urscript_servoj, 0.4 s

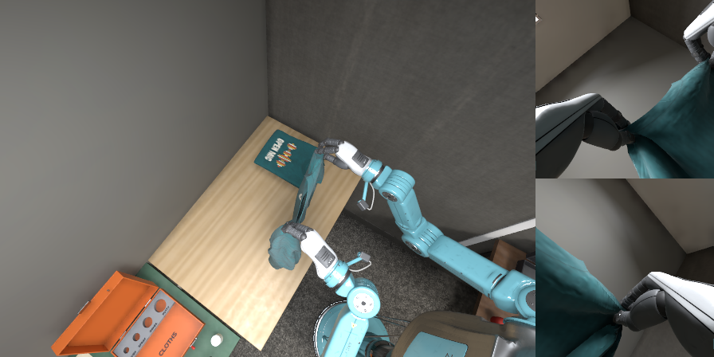R joints 46 19 -1 102 9 -55 9, 641 -321 722, 82 -6 -57, 57 -4 82, 0, tips 16 39 125, 22 50 125, 4 49 126. L joints 72 -1 -62 89 -15 -73 63, 595 -79 722, 81 -12 -57, -56 8 -82, 0, tips 15 -42 124, 22 -52 126, 4 -49 125. Torso joints 590. Base. Camera 539 84 1385, 25 -34 -91, -83 -56 -2
servoj([0.8006, 0.3281, -0.0231, 1.7765, 0.1656, -0.9584, 0.1600]) # right
rq_move(255) # right
set_thumb([0.016, 0.039, 0.125]) # right
set_index([0.022, 0.050, 0.125]) # right
set_middle([0.004, 0.049, 0.126]) # right
servoj([1.2632, -0.0160, -1.0765, 1.5521, -0.2546, -1.2758, 1.0941]) # left
rq_move(255) # left
set_thumb([0.015, -0.042, 0.124]) # left
set_index([0.022, -0.052, 0.126]) # left
set_middle([0.004, -0.049, 0.125]) # left
set_torso([0.590])
set_base([0.000, 0.000, 0.0000])

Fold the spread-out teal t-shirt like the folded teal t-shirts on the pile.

servoj([0.8003, 0.3282, -0.0236, 1.7802, 0.1658, -0.9606, 0.1599]) # right
set_thumb([0.021, 0.081, 0.100]) # right
set_index([0.017, 0.022, 0.109]) # right
set_middle([0.006, 0.033, 0.116]) # right
servoj([1.2626, -0.0144, -1.0758, 1.5569, -0.2552, -1.2793, 1.0940]) # left
set_thumb([0.021, -0.083, 0.100]) # left
set_index([0.018, -0.022, 0.109]) # left
set_middle([0.005, -0.035, 0.117]) # left
set_base([-0.007, 0.007, 0.0052])
